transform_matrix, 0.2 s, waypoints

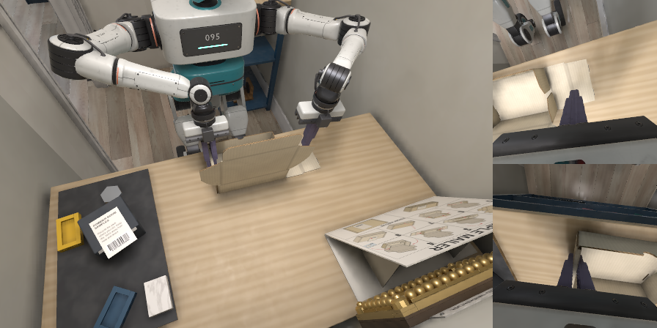R 483 -97 29, 34 -1 -94, 2 100 0, 9. L 510 219 84, 0 -4 -100, 12 99 -4, 0. Base. Camera 938 -168 751, -50 21 -84, 31 95 6
right matrix: -0.939 0.023 0.344 0.483 0.023 1.000 -0.006 -0.097 -0.344 0.002 -0.939 0.029; gripper: 0.009
left matrix: -0.993 0.122 0.002 0.510 0.122 0.992 -0.039 0.219 -0.007 -0.038 -0.999 0.084; gripper: 0.000
base: 0.000 0.000 0.000

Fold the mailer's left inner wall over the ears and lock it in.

right matrix: -0.939 0.024 0.344 0.483 0.023 1.000 -0.007 -0.096 -0.344 0.001 -0.939 0.028; gripper: 0.007
left matrix: -0.992 0.127 0.000 0.509 0.127 0.992 -0.002 0.263 0.000 -0.002 -1.000 0.050
base: 0.000 0.000 -0.001
